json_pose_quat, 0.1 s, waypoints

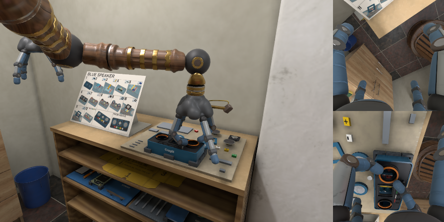R 570 -413 63, 0 0 -100, -63 78 0, 39, tips 0 -29 163, 137 0 165, 0 29 163, -133 0 168. L 610 297 261, 0 0 -100, 0 -100 0, 195, tips 0 110 179, 110 0 179, 0 -110 179, -110 0 179. Camera -52 -509 373, 91 29 -29, 30 -95 1
{"right": {"position": [0.570, -0.413, 0.063], "rotation": [0.001, -0.331, 0.943, 0.000], "gripper": 0.039, "thumb": [0.000, -0.029, 0.163], "index": [0.137, 0.000, 0.165], "middle": [0.000, 0.029, 0.163], "ring": [-0.133, 0.000, 0.168]}, "left": {"position": [0.610, 0.297, 0.261], "rotation": [0.000, 1.000, 0.000, -0.001], "gripper": 0.195, "thumb": [0.000, 0.110, 0.179], "index": [0.110, 0.000, 0.179], "middle": [0.000, -0.110, 0.179], "ring": [-0.110, 0.000, 0.179]}}

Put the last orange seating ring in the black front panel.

{"right": {"position": [0.570, -0.412, 0.061], "rotation": [0.002, -0.333, 0.943, 0.001], "gripper": 0.025, "thumb": [0.000, -0.027, 0.161], "middle": [0.000, 0.025, 0.160]}, "left": {"position": [0.610, 0.296, 0.262], "rotation": [0.000, 1.000, 0.000, 0.000]}}
